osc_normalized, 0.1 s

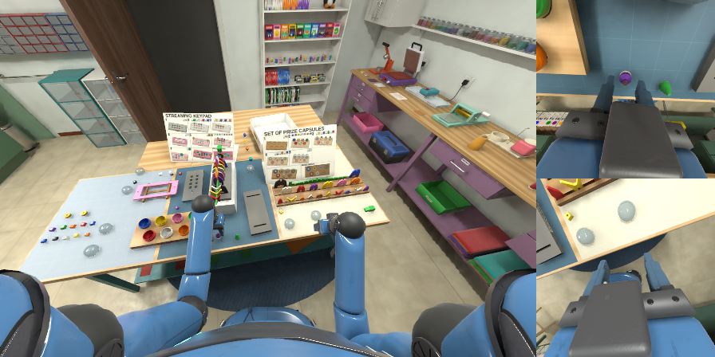R 432 -227 966, 41 0 -91, 1 -100 0, 63. L 457 229 868, 0 0 -100, 3 -100 0, 39. Base. Head 0 49. Camera 109 0 1630, 66 0 -75, 0 -100 0

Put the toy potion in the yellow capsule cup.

[0.000, 0.000, 0.000, 0.000, 0.000, 0.000, -0.34, -0.001, 0.000, -0.016, 0.000, 0.000, 0.000, 0.22, 0.000, 0.000, 0.000, 0.000, 0.000]
